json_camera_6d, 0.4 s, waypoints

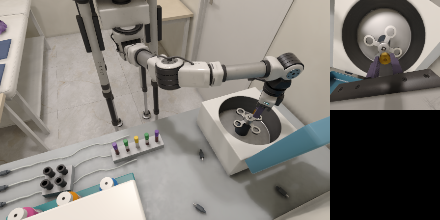R 372 8 741, -3 64 77, 53 -64 55, 29. Base. Camera 775, 3 -64 -77
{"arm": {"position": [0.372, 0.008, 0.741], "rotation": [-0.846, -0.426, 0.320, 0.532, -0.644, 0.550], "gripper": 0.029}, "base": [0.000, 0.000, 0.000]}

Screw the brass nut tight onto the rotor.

{"arm": {"position": [0.373, 0.013, 0.746], "rotation": [-0.849, -0.420, 0.320, 0.528, -0.647, 0.550], "gripper": 0.018}, "base": [0.000, 0.000, 0.000]}
